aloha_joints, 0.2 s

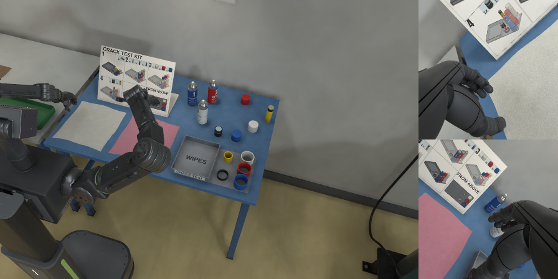R joints -12 130 28 117 104 -55 49, 480 -259 318, 0 0 -100, 100 0 0, 81, tips 13 -10 103, 18 89 104, 3 90 105, -11 90 102, -24 88 86. L joints 110 49 -123 108 61 -51 71, 568 211 101, 0 0 -100, -100 2 0, 39, tips 13 -16 104, 18 -67 105, 4 -68 105, -10 -68 102, -23 -70 92. Torso joints 695. Base. Camera -410 -730 1356, 62 13 -78, 28 -96 6
[1.926, 0.863, -2.149, 1.877, 1.057, -0.893, 1.241, 0.48, 0.013, -0.016, 0.104, 0.018, -0.067, 0.105, 0.004, -0.068, 0.105, -0.010, -0.068, 0.102, -0.023, -0.070, 0.092, -0.205, 2.275, 0.493, 2.035, 1.807, -0.962, 0.847, 1.00, 0.013, -0.010, 0.103, 0.018, 0.089, 0.104, 0.003, 0.090, 0.105, -0.011, 0.090, 0.102, -0.024, 0.088, 0.086, 0.695, 0.000, 0.000, 0.000]

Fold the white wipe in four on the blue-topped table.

[1.906, 0.869, -2.150, 1.876, 1.029, -0.884, 1.253, 0.55, 0.012, -0.011, 0.105, 0.018, -0.068, 0.105, 0.003, -0.067, 0.105, -0.010, -0.068, 0.102, -0.023, -0.070, 0.092, -0.204, 2.275, 0.492, 2.035, 1.807, -0.963, 0.846, 1.00, 0.013, -0.010, 0.103, 0.018, 0.089, 0.104, 0.003, 0.090, 0.105, -0.011, 0.090, 0.102, -0.024, 0.088, 0.086, 0.695, 0.000, 0.000, 0.000]
